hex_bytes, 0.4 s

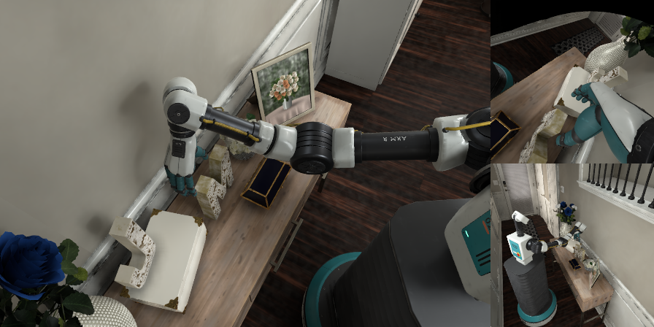R -164 734 414, 12 98 13, -29 16 -94, 88, tips 15 -5 124, 21 98 125, 4 98 126, -12 99 122, -27 99 105. Base. Camera 1798, -5 86 52, 100 6 0

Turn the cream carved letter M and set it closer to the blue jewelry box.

8057D86D9800800800149800800800800800800800800800800800800800800800800800800
